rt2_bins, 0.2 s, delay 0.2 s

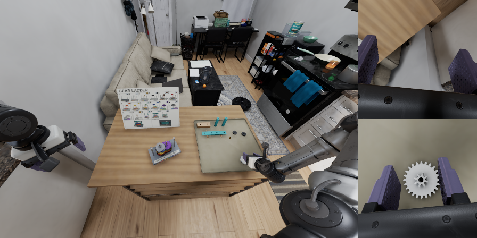R 167 -554 67, 52 -47 -71, -67 -74 0, 50. L 585 137 376, 0 0 -100, 0 100 0, 94. Base. Head -40 50. Camera 219 -49 751, 49 -41 -77, -64 -77 0

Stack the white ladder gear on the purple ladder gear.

0 129 127 119 128 128 128 170 128 128 128 128 128 128 0 128 128 128 128 128
